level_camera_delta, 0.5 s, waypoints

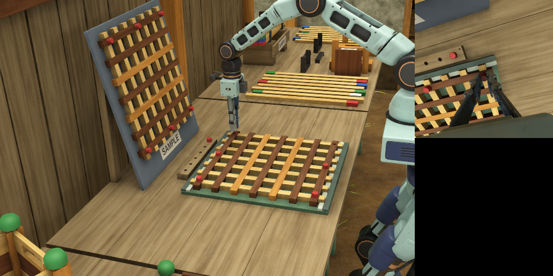R 53 803 1839, 0 100 0, 35 0 94, 16. Base. Camera 873, -2 42 91, 100 6 0

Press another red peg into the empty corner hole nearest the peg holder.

R500510500500500500492 B500500500
